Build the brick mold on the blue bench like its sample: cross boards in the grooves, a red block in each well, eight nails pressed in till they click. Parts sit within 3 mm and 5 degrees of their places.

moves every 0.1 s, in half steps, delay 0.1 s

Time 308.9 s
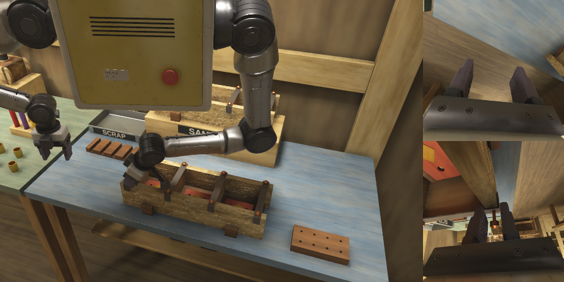C537 R438696447452587515470500405024e539653459 L379681458500600500600500500061e315587437

R496464501497500484476
R493472501491500468500e445502519
R491486502485500452500e419502520
R490494504484500448500e411500511
R492496499485500452500
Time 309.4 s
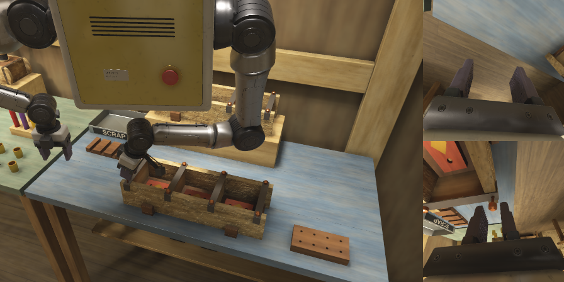C537 R437689448473596509470500405024e528653462 L379681458500600500600500500061e315587437

R496504501488500465500
R498516501493500480500
R501522502498500491500
R500522500500500497500
R499520498
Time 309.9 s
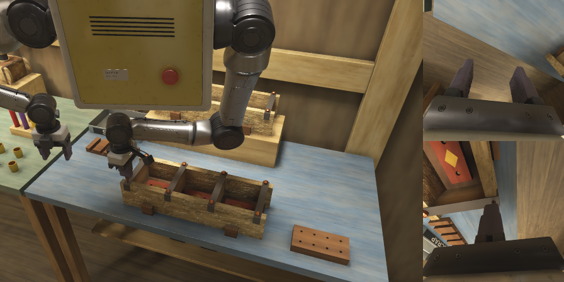C537 R435691448500600500470500405000e516653462 L379681458500600500600500500061e315587437

R500524500
R503524500
R503526500
R504532499
R506532500
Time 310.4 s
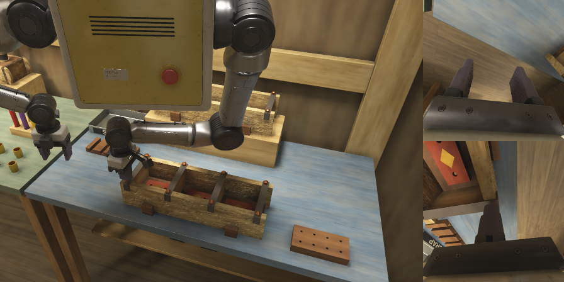C537 R435694448500600500470500405000e515653461 L378681458500600500600500500061e315587437

R506524500
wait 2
R506508500
R511492501
R537474505
R565462510500500500540
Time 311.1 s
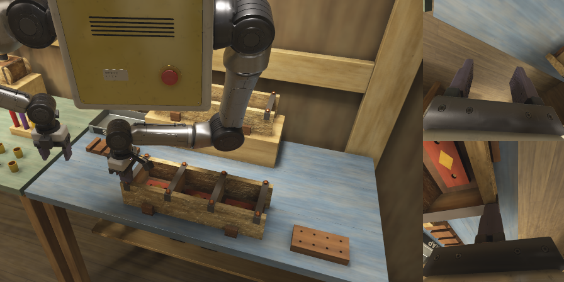C537 R436695448500600500470500405000e516654461 L378681458500600500600500500061e315587437

R590470512500500500540e585492521
R604480512500500500540
R612488516500500500540
R614492514500500500540
R613494513500500500540
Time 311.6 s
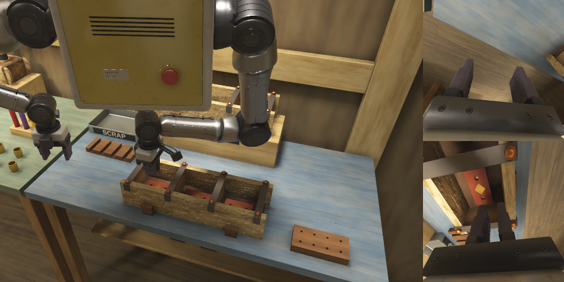C537 R459688451500600500470500405020e540651465 L378681458500600500600500500061e315587437

R611494514
R612494516e613448504
R611494514
R611494514
R611494514
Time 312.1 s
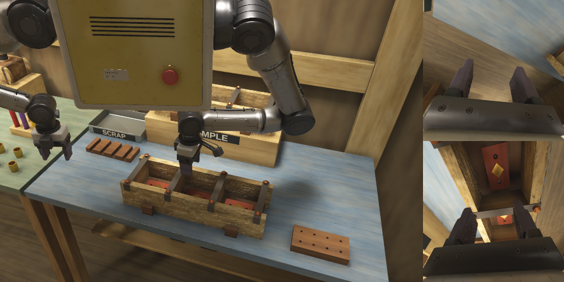C537 R490686455499600500470500405060e571639465 L379681458500600500600500500061e315587437

R611494514
R611494514
R611492511
R613488510
R610486507
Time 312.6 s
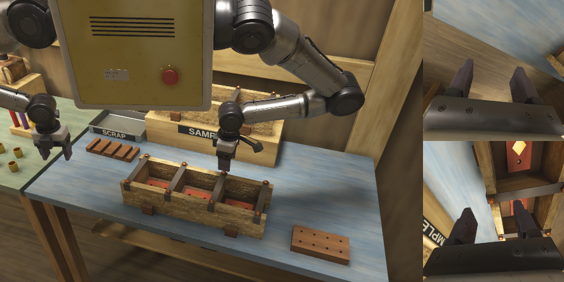C537 R520684458500600500470500405060e599615458 L378681458500600500600500500061e315587437

R607482504
R595482499
R580486497
R551500498
R527510498
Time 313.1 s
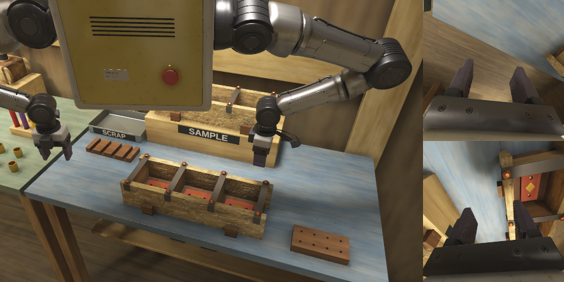C537 R547680459500600500470500405060e613587446 L379681458500600500600500500061e315587437

R510508499
hold
hold
hold
hold
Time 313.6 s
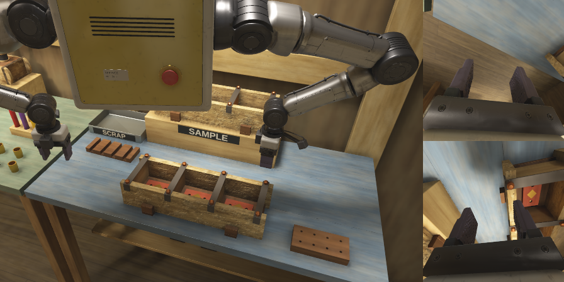C537 R551681459500600500470500405060e614585445 L379681458500600500600500500061e315587437

hold
hold
hold
hold
hold
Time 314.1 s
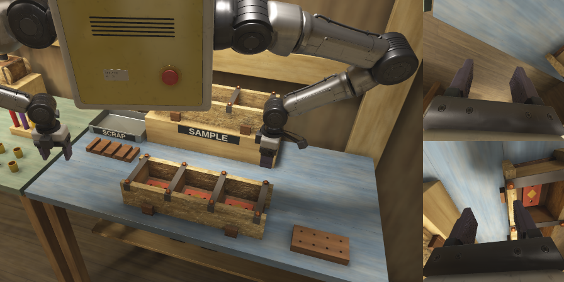C537 R551681459500600500470500405060e614585445 L379681458500600500600500500061e315587437

done
